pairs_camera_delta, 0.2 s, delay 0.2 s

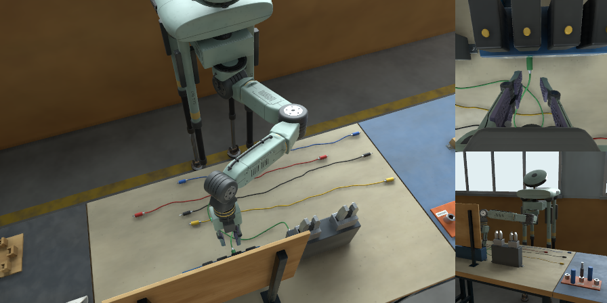R 6 275 1045, 10 74 67, -96 25 -13, 34. Base. Camera 1099, -4 -59 -80

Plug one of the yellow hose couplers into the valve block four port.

position x=-18 y=-20 z=+2 rotation rx=-5.1 ry=+9.6 rz=+10.5 | base forward=+0 left=+0 turn_left=+0.0
